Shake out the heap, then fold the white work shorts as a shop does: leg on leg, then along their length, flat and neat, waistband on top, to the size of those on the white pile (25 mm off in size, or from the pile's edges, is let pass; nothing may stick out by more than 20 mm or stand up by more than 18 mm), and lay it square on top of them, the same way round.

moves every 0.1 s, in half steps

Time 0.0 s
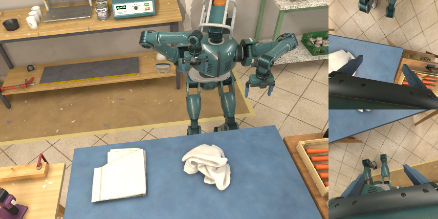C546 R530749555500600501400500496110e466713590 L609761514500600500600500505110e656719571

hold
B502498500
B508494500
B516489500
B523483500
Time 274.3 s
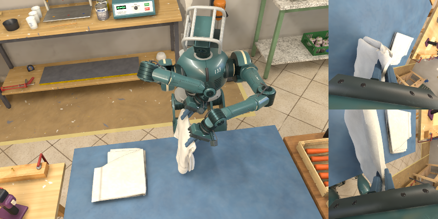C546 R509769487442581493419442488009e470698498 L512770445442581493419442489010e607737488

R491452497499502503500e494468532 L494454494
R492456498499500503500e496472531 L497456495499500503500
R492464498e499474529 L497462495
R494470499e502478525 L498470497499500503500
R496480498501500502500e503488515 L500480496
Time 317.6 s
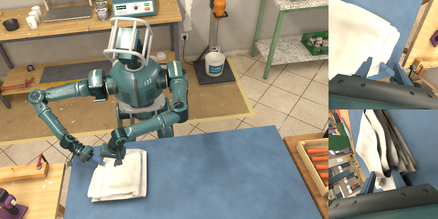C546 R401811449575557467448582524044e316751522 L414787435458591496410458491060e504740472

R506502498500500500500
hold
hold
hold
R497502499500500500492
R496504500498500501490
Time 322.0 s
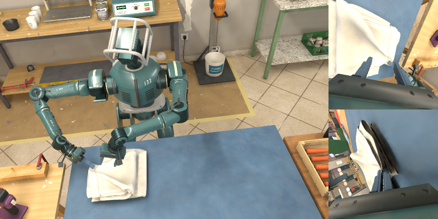C546 R388815449573559465447581526004e315752529 L414787435458591496410458491060e504740472

R500494500
R502488499
R503482501
R504480502
R506478501500502500500
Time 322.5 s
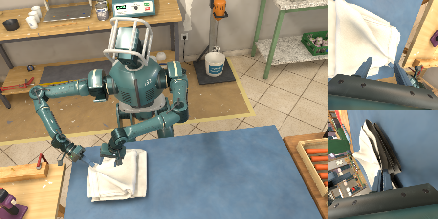C546 R389811449573559465447581526004e314752530 L414787435458591496410458491060e504740472

R504478500
R504478500
R506478501
R503482501
R503486501
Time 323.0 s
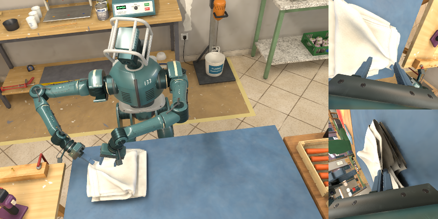C546 R390806449573559464447581526004e314751532 L414787435458591496410458491060e504740472

hold
R500496500
hold
hold
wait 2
R503504501
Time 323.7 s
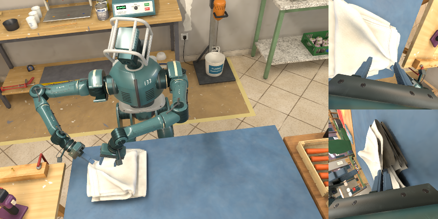C546 R390804449573559464448581526004e314751532 L414787435458591496410458491060e504740472

R506508501
R509512503
R509516503
R512518504
R512516504
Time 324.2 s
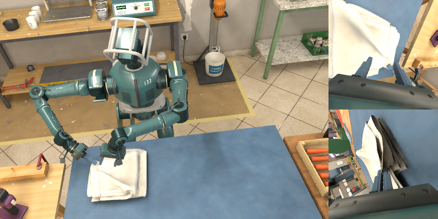C546 R393808450573559464447581526004e314751530 L414787435458591496410458491060e504740472

R511516502
R511516502
R511518502
R511516502
R509512503
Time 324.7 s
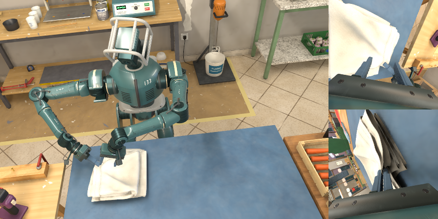C546 R396813451573559464448581526004e315752527 L414787435458591496410458491060e504740472

R507508503501500502510
R506502501501500502508
R506496498500500500510
R505492497
R503492498500500500511
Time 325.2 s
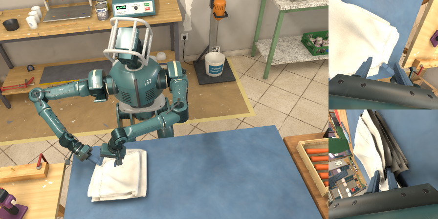C546 R398812451572559464447581526024e315752526 L414787435458591496410458491060e504740472

R503494498
R503494498
hold
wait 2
R498500501
R493498504499500498500
